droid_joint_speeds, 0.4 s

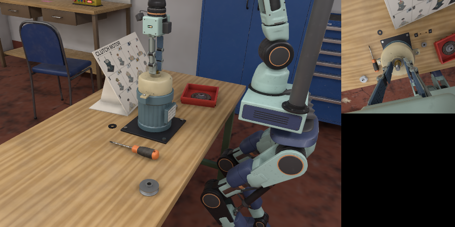R joints -22 13 7 104 -2 63 30, 421 207 255, 0 0 -100, -1 -100 0, 38. Torso joints 264. Base. Camera -41 1136 606, 35 -82 -46, -91 -41 4

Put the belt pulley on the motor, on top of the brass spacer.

[-0.04, -0.10, 0.03, -0.32, 0.01, 0.42, 0.05, 0.72, 0.000, 0.000, 0.000, 0.000]
